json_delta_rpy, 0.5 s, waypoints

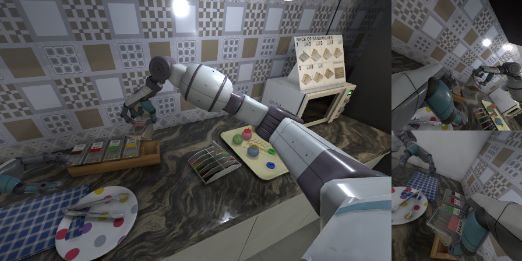R 775 -178 234, -4 2 -100, 60 80 0, 26, tips 24 27 134, 25 90 134, 9 56 79. L 658 107 232, -19 -93 -30, -98 20 0, 82, tips 21 -7 153, 30 -109 155, 6 -109 154. Base. Head -34 35. Camera 176 -50 594, 68 -46 -57, -56 -83 0

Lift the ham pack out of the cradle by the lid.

{"right": {"position": {"x": -80.6, "y": 45.9, "z": -3.5}, "rotation": {"roll": 1.2, "pitch": 0.5, "yaw": -34.2}, "grip": 0.09, "thumb": {"thumb_x": 1.8, "thumb_y": 20.7, "thumb_z": -7.6}, "index": {"index_x": 3.0, "index_y": -19.3, "index_z": -7.5}, "middle": {"middle_x": 0.0, "middle_y": 0.0, "middle_z": -0.1}}, "left": {"position": {"x": -0.2, "y": -2.2, "z": -1.6}, "rotation": {"roll": -0.2, "pitch": 0.2, "yaw": 0.0}, "grip": 0.69, "thumb": {"thumb_x": 0.2, "thumb_y": 0.5, "thumb_z": 0.1}, "index": {"index_x": -0.1, "index_y": -0.1, "index_z": 0.2}}, "base": {"forward": 0.0, "left": -0.1, "turn_left": 0.0}}
